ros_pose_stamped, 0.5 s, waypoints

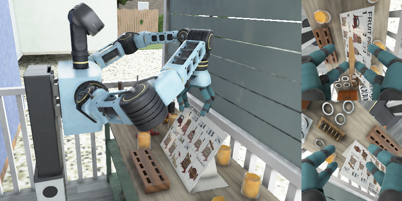R 388 -333 434, 0 0 -100, -62 79 0, 57, tips 19 -37 131, 19 37 132, -19 36 131, -19 -36 131. L 543 74 407, 0 0 -100, 99 -16 0, 57, tips 19 37 131, 19 -37 131, -19 -12 129, -19 13 130. Base. Camera -13 -1027 742, 31 89 -34, 94 -33 2
right_pose: {position: {x: 0.3883, y: -0.3333, z: 0.4344}, orientation: {x: -0.327, y: 0.945, z: 0.000, w: 0.001}}
right_gripper: {position: 0.0572}
right_thumb: {thumb_x: 0.0186, thumb_y: -0.0366, thumb_z: 0.1312}
right_index: {index_x: 0.0186, index_y: 0.0368, index_z: 0.1315}
right_middle: {middle_x: -0.0186, middle_y: 0.0360, middle_z: 0.1309}
right_ring: {ring_x: -0.0186, ring_y: -0.0362, ring_z: 0.1307}
left_pose: {position: {x: 0.5433, y: 0.0741, z: 0.4070}, orientation: {x: -0.761, y: -0.649, z: 0.000, w: 0.002}}
left_gripper: {position: 0.0575}
left_thumb: {thumb_x: 0.0186, thumb_y: 0.0366, thumb_z: 0.1314}
left_index: {index_x: 0.0186, index_y: -0.0371, index_z: 0.1312}
left_middle: {middle_x: -0.0186, middle_y: -0.0117, middle_z: 0.1295}
left_ring: {ring_x: -0.0186, ring_y: 0.0125, ring_z: 0.1297}
base: {forward: 0.0000, left: 0.0000, turn_left: 0.000}

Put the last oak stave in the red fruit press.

right_pose: {position: {x: 0.3885, y: -0.3350, z: 0.4338}, orientation: {x: -0.327, y: 0.945, z: 0.001, w: 0.001}}
right_gripper: {position: 0.0568}
right_thumb: {thumb_x: 0.0186, thumb_y: -0.0364, thumb_z: 0.1312}
right_index: {index_x: 0.0186, index_y: 0.0369, index_z: 0.1315}
right_middle: {middle_x: -0.0186, middle_y: 0.0363, middle_z: 0.1309}
right_ring: {ring_x: -0.0186, ring_y: -0.0366, ring_z: 0.1307}
left_pose: {position: {x: 0.5440, y: 0.0721, z: 0.4070}, orientation: {x: -0.760, y: -0.649, z: -0.002, w: 0.003}}
left_gripper: {position: 0.0565}
left_thumb: {thumb_x: 0.0186, thumb_y: 0.0368, thumb_z: 0.1314}
left_index: {index_x: 0.0186, index_y: -0.0364, index_z: 0.1311}
left_middle: {middle_x: -0.0186, middle_y: -0.0054, middle_z: 0.1274}
left_ring: {ring_x: -0.0186, ring_y: 0.0057, ring_z: 0.1272}
base: {forward: -0.0041, left: 0.0444, turn_left: 0.024}
